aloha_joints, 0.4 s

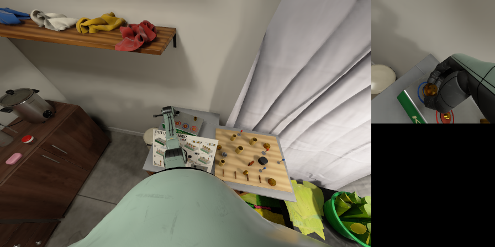R joints -7 32 58 -6 -53 13, 789 106 879, 0 1 -100, 100 -6 0, 31, tips 19 30 149, 31 80 150, 8 80 150, -13 50 70. Torso joints 753. Base. Camera 103 29 1727, 60 -6 -80, -7 -100 2
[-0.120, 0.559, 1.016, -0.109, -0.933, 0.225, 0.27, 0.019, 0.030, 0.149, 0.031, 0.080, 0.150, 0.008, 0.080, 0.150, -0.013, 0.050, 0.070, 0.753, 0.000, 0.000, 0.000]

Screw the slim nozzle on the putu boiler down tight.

[-0.213, 0.616, 0.916, -0.451, -1.049, 0.843, 0.15, 0.021, 0.045, 0.145, 0.030, 0.073, 0.148, 0.008, 0.073, 0.147, -0.013, 0.050, 0.068, 0.753, 0.000, 0.000, 0.000]
